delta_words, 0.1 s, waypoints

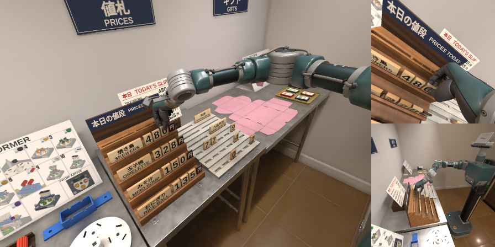R -119 352 545, -7 100 6, -62 -9 78, 3, tips 15 38 124, 24 55 125, 6 56 125, -10 42 56, -22 41 51. Base. Camera 519, -5 54 84, 100 9 0

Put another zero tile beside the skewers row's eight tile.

R right 1 down 7 away 1 tipaway 0 close 3t502515495i499491497m499494497r500500500l501498501 B500500500
